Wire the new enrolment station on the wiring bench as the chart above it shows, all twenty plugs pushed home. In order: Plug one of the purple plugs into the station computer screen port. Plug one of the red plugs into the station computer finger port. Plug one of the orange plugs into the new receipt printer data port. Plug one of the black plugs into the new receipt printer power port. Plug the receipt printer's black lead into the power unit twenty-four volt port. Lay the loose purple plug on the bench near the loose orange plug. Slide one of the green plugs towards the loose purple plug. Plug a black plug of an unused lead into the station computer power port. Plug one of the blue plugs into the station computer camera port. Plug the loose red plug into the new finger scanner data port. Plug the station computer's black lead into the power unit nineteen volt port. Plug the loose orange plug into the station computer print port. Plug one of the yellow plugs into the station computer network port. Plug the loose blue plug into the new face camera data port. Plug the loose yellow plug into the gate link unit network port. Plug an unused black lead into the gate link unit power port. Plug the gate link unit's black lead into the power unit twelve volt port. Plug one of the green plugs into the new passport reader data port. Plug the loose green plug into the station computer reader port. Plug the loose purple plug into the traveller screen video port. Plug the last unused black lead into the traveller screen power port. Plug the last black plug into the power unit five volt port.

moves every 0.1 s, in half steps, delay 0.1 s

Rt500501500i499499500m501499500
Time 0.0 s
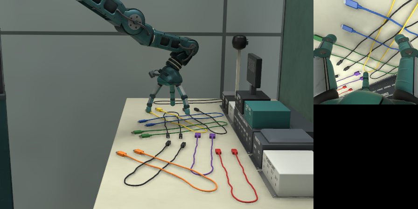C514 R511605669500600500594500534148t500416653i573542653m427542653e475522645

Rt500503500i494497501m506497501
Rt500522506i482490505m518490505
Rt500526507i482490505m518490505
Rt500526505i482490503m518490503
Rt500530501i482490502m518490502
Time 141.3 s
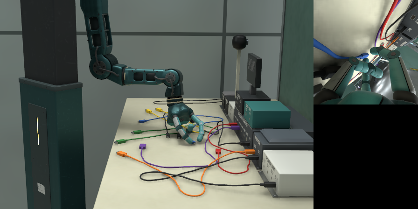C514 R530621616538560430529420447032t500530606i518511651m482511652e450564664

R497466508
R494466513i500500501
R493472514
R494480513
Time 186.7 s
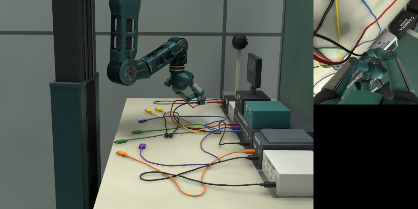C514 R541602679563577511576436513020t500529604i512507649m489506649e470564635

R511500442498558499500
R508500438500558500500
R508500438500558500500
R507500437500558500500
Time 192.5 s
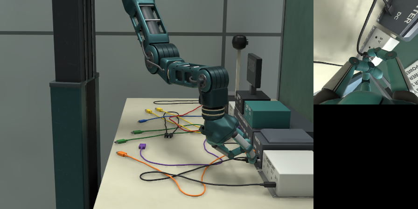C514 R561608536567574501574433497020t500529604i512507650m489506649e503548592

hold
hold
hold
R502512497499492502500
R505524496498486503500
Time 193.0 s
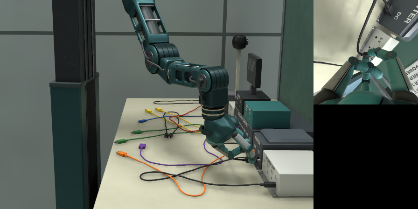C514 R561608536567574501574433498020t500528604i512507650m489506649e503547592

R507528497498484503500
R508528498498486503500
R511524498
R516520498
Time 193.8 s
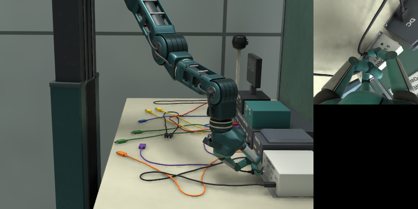C514 R565616535565576507575435506020t500529604i512507650m489506649e508540586

R513500499
R513500499
R514500500
R514500500
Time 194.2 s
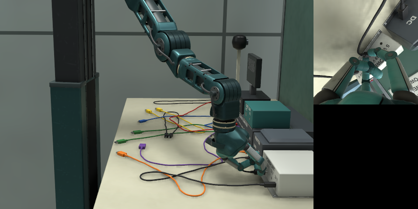C514 R567616535565576507576435506020t500528604i512507650m489506649e510537584

hold
R512500501
hold
hold
R517500500
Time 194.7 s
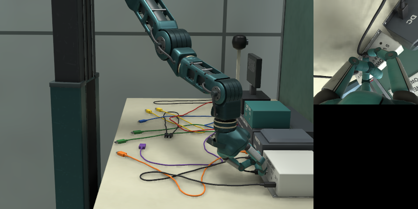C514 R568616535565576507576435506020t500529604i512507649m490506649e511536584

R523500501
R526498501
R528500502t500501502
R523500501t500500499
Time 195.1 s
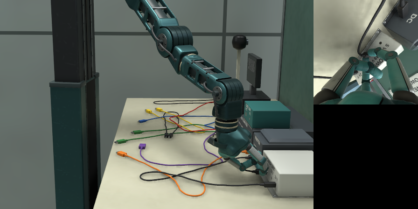C514 R569616535565576507576435506020t500528604i512507649m490506648e513533582

R519498501
R509498501
R499498502
R499498502t500500501
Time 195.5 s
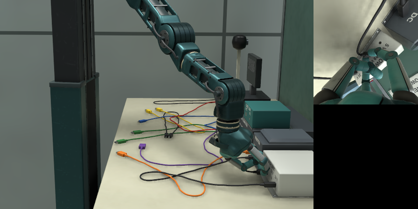C514 R569616535565576507576435506020t500529603i512507649m490506648e514532582

hold
hold
Rt500501502i501501498m497502498
Rt500501503i507504499m493504499
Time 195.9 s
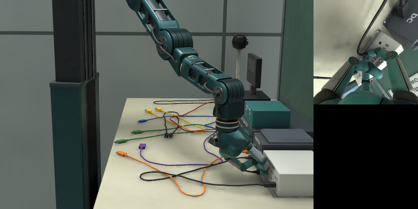C514 R569616535565576507576435506020t500529604i513507649m490506649e512536584

Rm493504499
Rt500500498i507504498m493504498
Rt500499497i505503502m494504502
R497502501t500499498i502501504m497502504
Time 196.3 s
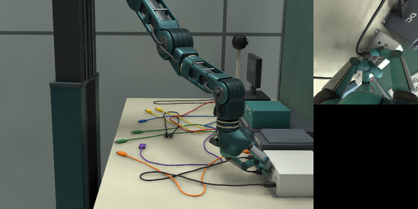C514 R569616535565576507575435507031t500530606i519511648m483510647e512535584

Ri497498503m502499503
Ri498499503m506497502
Rt500500501i498499501m505497502
Rm500500502
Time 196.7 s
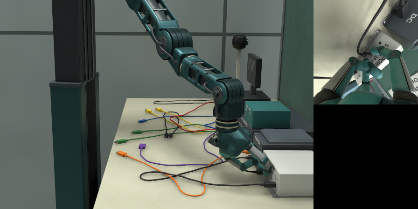C514 R569616535565576507575435506031t500529604i519511651m482510650e512536584

Rt500501502m498501502
Rt500501502m497502501
R500498500
R498490499m497502500
R496480499m497502500
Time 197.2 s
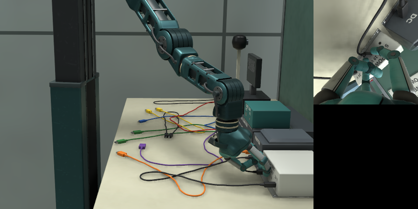C514 R569616535565576507575435506032t500530606i519511652m482510652e512536584

R489468502500504500500m496502500
R481462506500512500500m499500500
R468474519498530499500m501499500
R455490530498550499500
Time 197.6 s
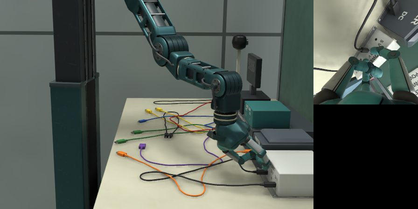C514 R567610535565576504576435504034t500530607i519511652m479512652e508542588

R447500539501562498500m502499500
R447500539501566498500
R447504539501568498500
R448504537500568500500
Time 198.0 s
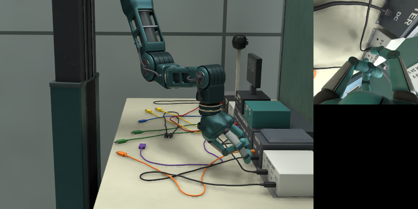C514 R557609541562576479571435475033t500530606i519511652m481511652e498556605

R451504537500568500500
R452502535500568500500
R452504535501568498500
R451502532501568498500
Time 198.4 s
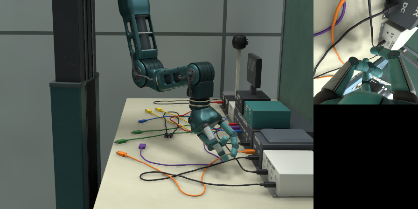C514 R546609548545576452552435445032t500530607i519511652m481511652e491563619

R451502532500568500500
R453502531500568500500
R455504530500568500500
R454504529501568498500
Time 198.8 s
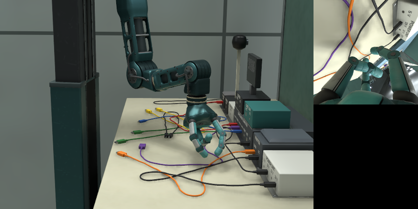C514 R535610554518576437520434427033t500530606i519511652m481511652e487566627

R453502526500568500500
R453502526502568501500
R454502525500568500500
R454502525501568498500
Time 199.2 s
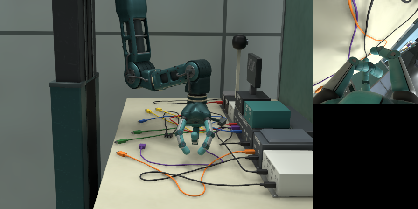C514 R525610560487576436484435426033t500530606i519511652m481511652e485566631

R453502523501568498500
R451502522500568500500
R450502519500570500500
R450502519500570500500
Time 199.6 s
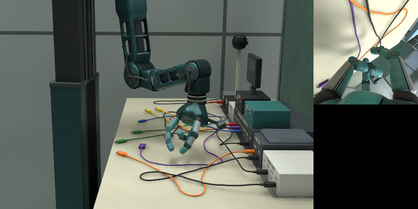C514 R514611565459576450451435442033t500530606i519511652m481511652e484566631

R449502518500568500500
R448502520500568500500
R446502519500568500500
R447502517500568500500
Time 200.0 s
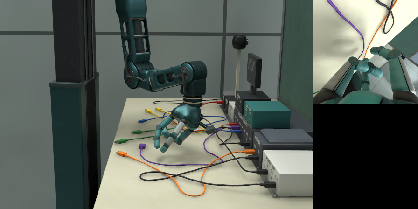C514 R503611570440576475429435471033t500530606i519511652m481511652e484566630

R444502518500568500500
R444500518500568500500
R442502518500566500500
R443502517500566500500
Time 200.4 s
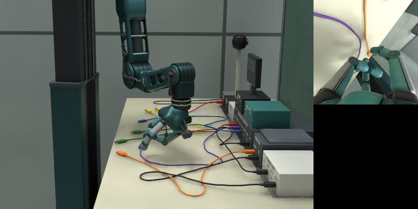C514 R492612574436577506424436508032t500530607i519511652m481511652e483566629

R444502518500562500500
R450500517500556500500
R457500514500548500500
R463502511500538500500
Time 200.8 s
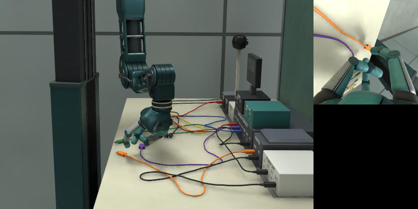C514 R481612579445577533434436540033t500530606i519511652m481511652e480566628

R473502508500528500500
R481500506500520500500
R491500503499512502500
R496500502
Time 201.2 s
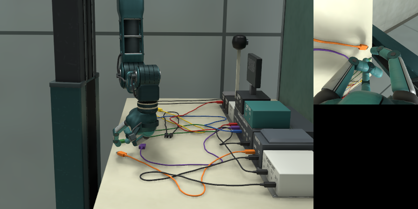C514 R475612581454577544444436553032t500530607i519511652m481511652e478566628

hold
hold
R502512501
R503526502502498501500
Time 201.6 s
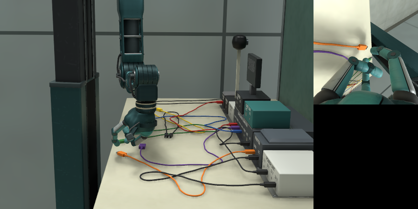C514 R475612581455577545446436555033t500530606i519511652m481511652e478566629

R502534504
R502532501
R500526500
R500518500
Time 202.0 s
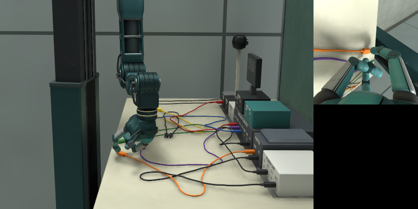C514 R475618581454576545446435554033t500530606i519511652m481511652e478567629

R500510500
R500504500
hold
hold
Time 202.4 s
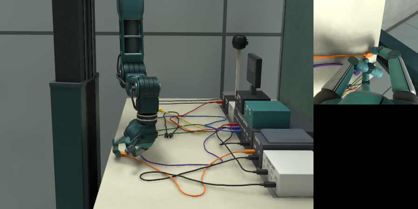C514 R475621581454576545446435554033t500530606i519511652m481511652e478567629

Ri493496501m507496501
Ri485492493m515491492
Ri485491492m515491492
Ri485491491m515491491
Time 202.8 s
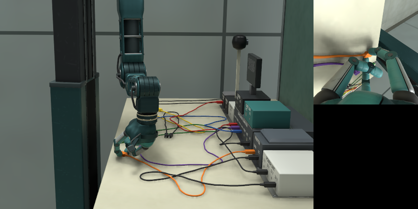C514 R475620581454576545446435554025t500530606i514508651m485509652e478567629

Ri485491491m515491491
hold
hold
hold
hold
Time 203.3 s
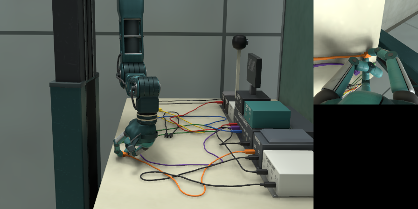C514 R475620581454576545446435554025t500530607i513508651m485508651e478567629

R500482500
R504464501498496499500
R519452504500480500500
R536452508502460501500
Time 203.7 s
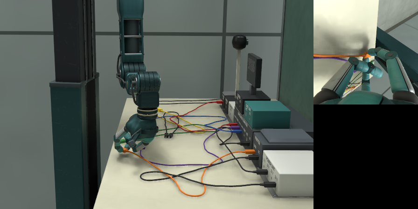C514 R476616581453577543444436553025t500530606i513508651m485508651e478567630

R553458512502444501500
R565466515502436501500
R581476519502434501500
R594484525503434499500
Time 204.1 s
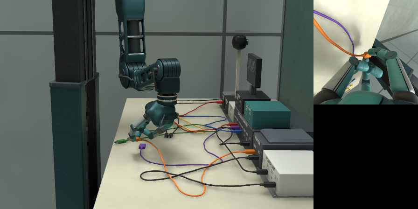C514 R487608583439576522429435527025t500530606i513508651m485508651e480567632

R603490529503434499500
R606492533500434500500
R600494534500436500500
R590496535503436499500
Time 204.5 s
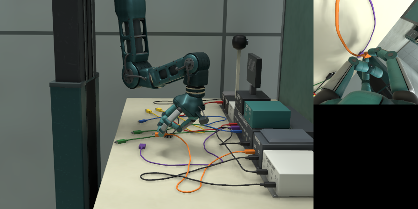C514 R507605589435576491425435491025t500530606i513508651m485508651e483567634

R576496530503434499500
R565498529500434500500
R556498528500434500500
R551498528502434501500
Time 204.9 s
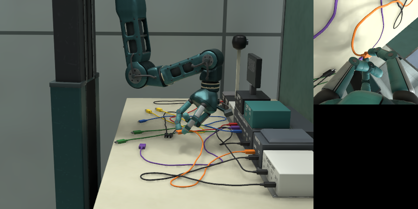C514 R523605594445575463437434458025t500530606i513508651m485508651e486567635

R545498526503434499500
R542498526501434498500
R538500526500434500500
R536500525500434500500
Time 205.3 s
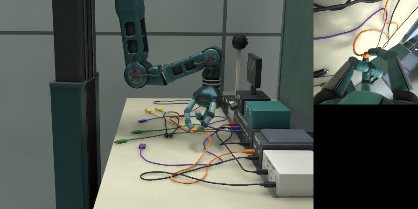C514 R533604599468575442464434434025t500530606i513508651m485508651e484567637

R535498524500434500500
R533498523500434500500
R530500523500434500500
R530500523500434500500
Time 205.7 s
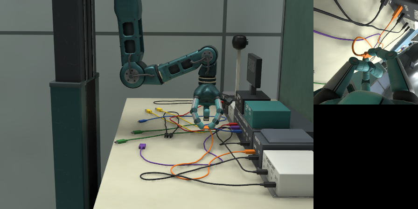C514 R541604604498575434498434425025t500530606i513508651m485508651e480567639

R529500522500434500500
R527500521500434500500
R527502521502432501500
R527500521499432502500
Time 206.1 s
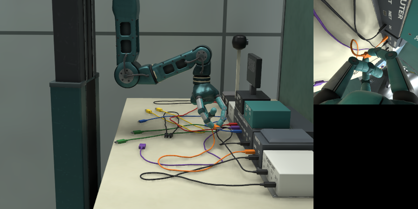C514 R547604608528575440532434432025t500530606i513508651m485508651e475567640

R525500520499432502500
R524500521500434500500
R524502521500434500500
R523502520500434500500
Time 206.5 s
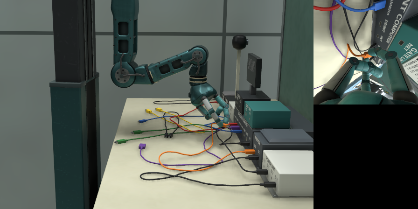C514 R553604613552575459560434454025t500530606i513508651m485508651e472567641

R522502517500438500500
R520500516500444500500
R520500514498452499500
R517500511500462500500
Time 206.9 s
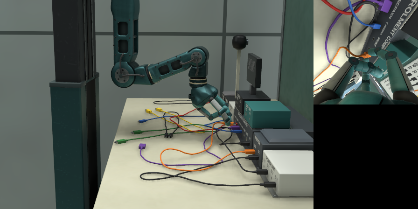C514 R558604618564575484573434483025t500530606i513508651m485508651e472567641

R512500508500472500500
R507500507500480500500
R502502504500488500500
hold
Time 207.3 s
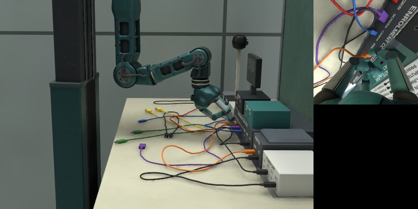C514 R560605620566575497575434497025t500530606i513508651m485508651e474567640

R500500500
hold
R502502501
R504520501503500502500
R507538500508500503500
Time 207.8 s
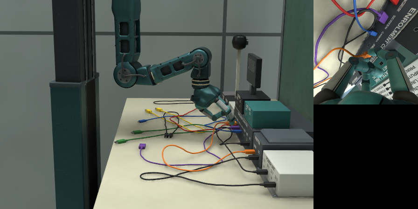C514 R560605620566575497575434498025t500530607i513508651m485508651e475567640

R510546500508502503500
R514544497506502502500
R519530501
R522516500502500501500
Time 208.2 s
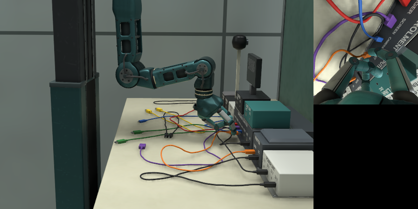C514 R563614620565576501576436494025t500530606i513508651m485508651e477567640

R519506501
R516502498
R514500500
R517498500
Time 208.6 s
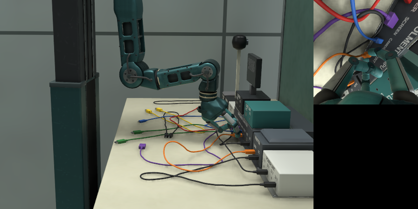C514 R566616620564577501577436494025t500530607i513508650m486508651e480567639

R519500501
R521500502
R520502499
R521502497
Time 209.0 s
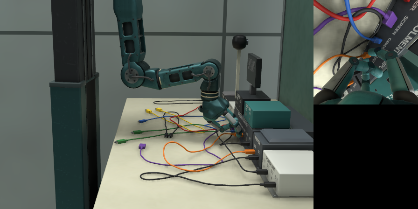C514 R567615620564577501577436494024t500530606i513507650m486508651e482567638

R521502497
R522502500
R519502501
R516500498t500500499
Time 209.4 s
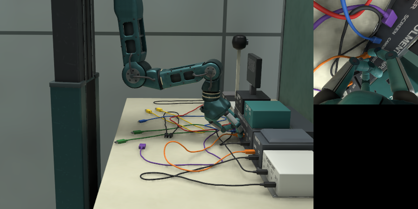C514 R568616620564577501577437494024t500530607i513507650m485508651e483567638

R510498500i489494495m512493494
R504498501
R503498499
hold
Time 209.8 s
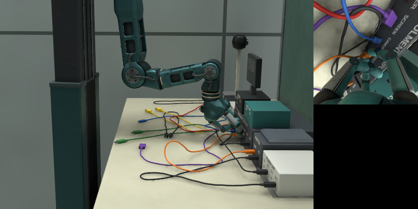C514 R568615620564577501577436494025t500530606i513507650m485509651e482567638

hold
hold
Rt500500501i505503500m495503500
Ri507504499m493504499
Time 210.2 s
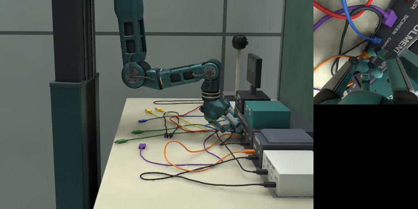C514 R568615620564577501577436494025t500530606i513508650m485509651e482567638

hold
Ri508505499m494504499
Rt500500499i503502501m499500501
Ri500500503m502499502
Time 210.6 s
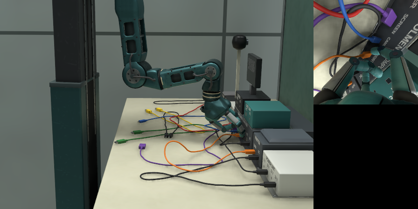C514 R568615620564577501577436494036t500530606i521512649m478513650e482567638

Rt500499500i497498502
Rt500500501i497498502
Rm502499501
hold
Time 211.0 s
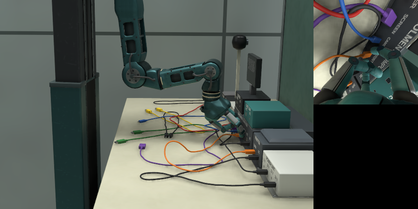C514 R568615620564577501577436494033t500529606i519511652m480511652e482567638

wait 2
R494492501
R487484501
R483482500
R483486500
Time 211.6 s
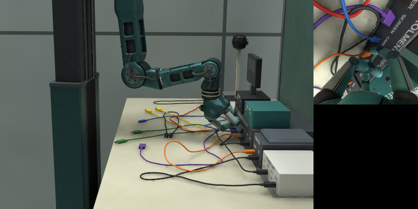C514 R567614620564577501577436494032t500530607i519511652m481511653e481567638

R491492499
R496498499
hold
R500500500
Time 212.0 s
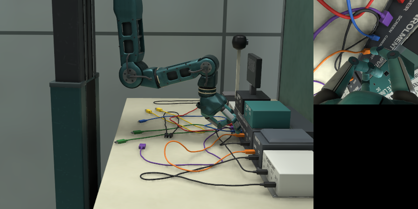C514 R565612620564577501577436494032t500530607i519511652m481511653e480567639

R500498500
R500490500e500490500
R500474500e500474500
R500458500e500460500
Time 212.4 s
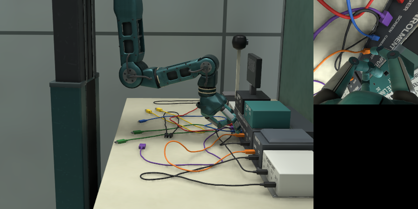C514 R565611620564577501577436494032t500530607i519511652m481511653e479567639

R500448500e500456500
R500448500e501456498
R500456500e500456500
R500470500e497458501
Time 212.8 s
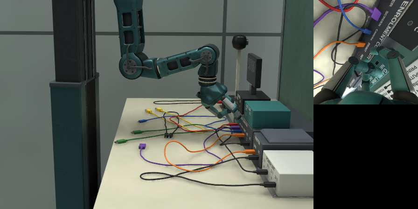C514 R565601620564577501577436494032t500530607i519511652m481511653e480558639

hold
R500498500
hold
hold
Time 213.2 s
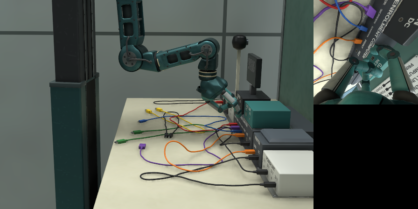C514 R565598620564577501577436494032t500530607i519511652m481511653e479553639

hold
R496500517500496500500
R492502536500492500500
R484504562500486500500
